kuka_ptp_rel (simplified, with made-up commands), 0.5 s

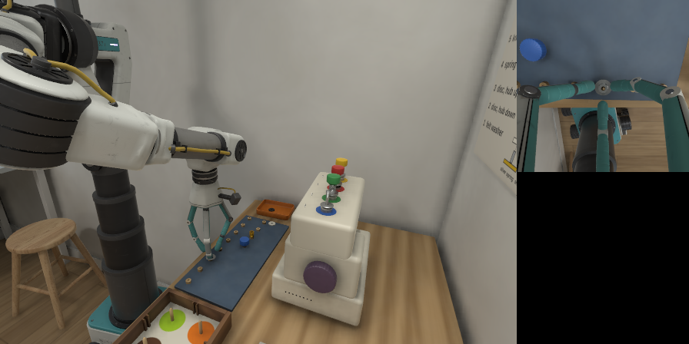R joints 74 42 -105 113 -113 72 28, 362 -108 40, 0 0 -100, -66 -75 0, 25, tips 0 -19 199, 16 9 199, -17 9 199. Torso joints 420. Base. Camera 615 -671 500, -20 91 -36, 98 22 1

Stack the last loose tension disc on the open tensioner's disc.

PTP_REL {A1 -0.78, A2 -0.19, A3 -0.18, A4 -0.67, A5 -0.71, A6 -0.56, A7 -0.12}
GRIP(22.5)
SET_thumb({thumb_x 0.0, thumb_y 2.1, thumb_z 0.0})
SET_index({index_x -2.1, index_y -1.4, index_z -0.2})
SET_middle({middle_x 1.7, middle_y -0.8, middle_z 0.2})
